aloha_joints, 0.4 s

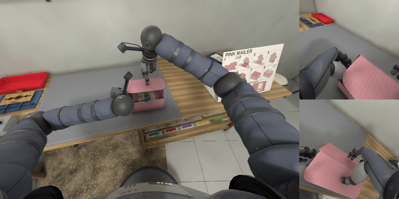R joints 77 14 -64 89 56 -100 58, 559 -6 202, -26 -2 -97, 96 10 -26, 67, tips 15 6 124, 24 88 125, 6 88 125, -10 40 66, -21 39 60. L joints 57 31 -77 124 7 -110 153, 529 103 141, 65 -33 -68, -41 -91 4, 2, tips 15 -37 124, 21 -56 126, 5 -52 124, -12 -54 121, -27 -51 109. Torso joints 633. Base. Head -3 52. Camera 125 -3 578, 62 -3 -78, -5 -100 0
[0.989, 0.549, -1.345, 2.170, 0.115, -1.928, 2.674, 0.02, 0.015, -0.037, 0.124, 0.021, -0.056, 0.126, 0.005, -0.052, 0.124, -0.012, -0.054, 0.121, -0.027, -0.051, 0.109, 1.339, 0.253, -1.118, 1.553, 0.977, -1.753, 1.008, 0.69, 0.015, 0.006, 0.124, 0.024, 0.088, 0.125, 0.006, 0.088, 0.125, -0.010, 0.040, 0.066, -0.021, 0.039, 0.060, 0.633, 0.000, 0.000, 0.000, -0.045, 0.901]

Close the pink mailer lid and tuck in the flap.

[0.985, 0.537, -1.350, 2.172, 0.111, -1.940, 2.674, 0.08, 0.015, -0.034, 0.124, 0.021, -0.059, 0.126, 0.004, -0.056, 0.124, -0.012, -0.058, 0.121, -0.027, -0.055, 0.109, 1.332, 0.268, -1.122, 1.589, 0.963, -1.747, 1.014, 0.55, 0.015, 0.013, 0.124, 0.024, 0.079, 0.125, 0.006, 0.079, 0.125, -0.009, 0.040, 0.066, -0.022, 0.039, 0.060, 0.633, 0.000, 0.000, 0.000, -0.045, 0.900]
